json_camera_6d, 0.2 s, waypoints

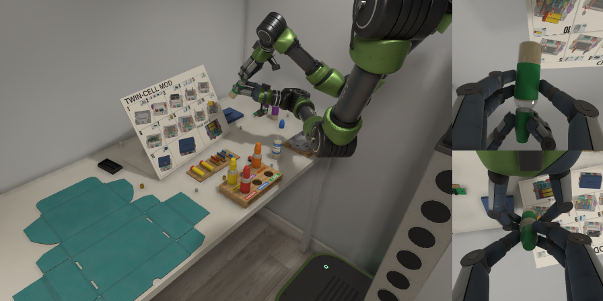R 78 -281 1226, -48 59 65, -60 32 -74, 14, tips 0 -16 144, 12 14 146, -12 15 146. L 52 -249 1256, -76 -39 53, -64 26 -72, 24, tips 0 21 145, 12 -21 146, -12 -20 146. Base. Camera 1545, 3 -82 -57
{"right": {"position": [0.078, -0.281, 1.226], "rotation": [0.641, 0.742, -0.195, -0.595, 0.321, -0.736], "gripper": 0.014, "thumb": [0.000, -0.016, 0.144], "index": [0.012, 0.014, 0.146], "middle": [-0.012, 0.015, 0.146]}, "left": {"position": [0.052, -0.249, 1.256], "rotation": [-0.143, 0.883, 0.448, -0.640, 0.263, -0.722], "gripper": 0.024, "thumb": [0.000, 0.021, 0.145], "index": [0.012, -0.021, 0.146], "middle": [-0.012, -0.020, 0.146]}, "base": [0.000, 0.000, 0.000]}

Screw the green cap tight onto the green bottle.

{"right": {"position": [0.078, -0.281, 1.226], "rotation": [0.743, 0.667, -0.051, -0.462, 0.457, -0.760], "gripper": 0.017, "thumb": [0.000, -0.019, 0.144], "index": [0.012, 0.016, 0.146], "middle": [-0.012, 0.017, 0.146]}, "left": {"position": [0.051, -0.249, 1.256], "rotation": [-0.173, 0.892, 0.418, -0.694, 0.190, -0.694], "gripper": 0.009, "thumb": [0.000, 0.002, 0.137], "index": [0.012, -0.005, 0.140], "middle": [-0.012, -0.004, 0.140]}, "base": [0.000, 0.000, 0.000]}
